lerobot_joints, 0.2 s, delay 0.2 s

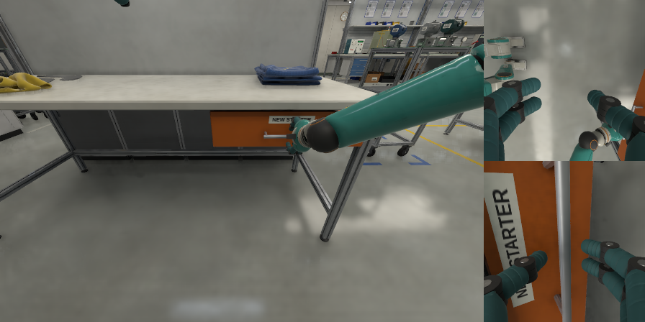R joints 88 43 -96 73 -9 -48 -63, 737 -174 685, 91 1 -41, -41 -2 -91, 36, tips 0 -27 146, 12 26 146, -12 26 147. L joints 115 67 -58 122 -73 100 84, 408 133 991, 5 -1 -100, 100 0 5, 50, tips 0 34 146, 12 -33 147, -12 -33 147. Torso joints 386. Base. Head 0 32. Camera 185 0 931, 85 0 -53, 0 -100 0
{"right_j1.pos": 87.8, "right_j2.pos": 43.2, "right_j3.pos": -95.8, "right_j4.pos": 73.0, "right_j5.pos": -8.7, "right_j6.pos": -47.9, "right_j7.pos": -63.1, "right_grip.pos": 28, "right_thumb_x.pos": 0.0, "right_thumb_y.pos": -27.1, "right_thumb_z.pos": 145.8, "right_index_x.pos": 11.5, "right_index_y.pos": 25.6, "right_index_z.pos": 146.2, "right_middle_x.pos": -11.5, "right_middle_y.pos": 26.3, "right_middle_z.pos": 147.0, "left_j1.pos": 115.0, "left_j2.pos": 67.1, "left_j3.pos": -57.9, "left_j4.pos": 122.0, "left_j5.pos": -72.8, "left_j6.pos": 100.3, "left_j7.pos": 84.0, "left_grip.pos": 39, "left_thumb_x.pos": 0.0, "left_thumb_y.pos": 33.9, "left_thumb_z.pos": 145.7, "left_index_x.pos": 11.5, "left_index_y.pos": -33.0, "left_index_z.pos": 146.8, "left_middle_x.pos": -11.5, "left_middle_y.pos": -32.6, "left_middle_z.pos": 146.8, "t1.pos": 385.8, "forward.pos": 0.0, "left.pos": 0.0, "turn_left.pos": 0.0, "pan.pos": -0.1, "tilt.pos": 32.1}

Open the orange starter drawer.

{"right_j1.pos": 87.8, "right_j2.pos": 43.2, "right_j3.pos": -95.8, "right_j4.pos": 73.0, "right_j5.pos": -8.6, "right_j6.pos": -47.9, "right_j7.pos": -63.1, "right_grip.pos": 21, "right_thumb_x.pos": 0.0, "right_thumb_y.pos": -22.2, "right_thumb_z.pos": 145.7, "right_index_x.pos": 11.5, "right_index_y.pos": 21.5, "right_index_z.pos": 147.2, "right_middle_x.pos": -11.5, "right_middle_y.pos": 22.0, "right_middle_z.pos": 147.2, "left_j1.pos": 115.0, "left_j2.pos": 67.1, "left_j3.pos": -57.9, "left_j4.pos": 122.0, "left_j5.pos": -72.8, "left_j6.pos": 100.3, "left_j7.pos": 84.0, "left_grip.pos": 39, "left_thumb_x.pos": 0.0, "left_thumb_y.pos": 34.2, "left_thumb_z.pos": 145.7, "left_index_x.pos": 11.5, "left_index_y.pos": -32.5, "left_index_z.pos": 146.9, "left_middle_x.pos": -11.5, "left_middle_y.pos": -32.8, "left_middle_z.pos": 146.9, "t1.pos": 385.8, "forward.pos": 0.1, "left.pos": 0.0, "turn_left.pos": 0.0, "pan.pos": -0.1, "tilt.pos": 32.1}
